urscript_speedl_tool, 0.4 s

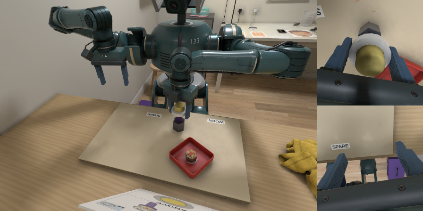R -178 293 533, 0 100 0, -99 0 16, 80. L 58 405 475, 1 100 0, 81 0 -59, 58. Base. Camera 509, -3 61 79, 100 5 0

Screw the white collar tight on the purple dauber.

speedl(in_tool([0.000, 0.000, 0.000, 0.00, 0.00, 0.00]), a=5) # right
rq_move(70) # right
speedl(in_tool([0.001, 0.002, -0.076, 0.02, -0.01, 0.00]), a=5) # left
rq_move(46) # left
set_base([0.000, 0.000, 0.000])
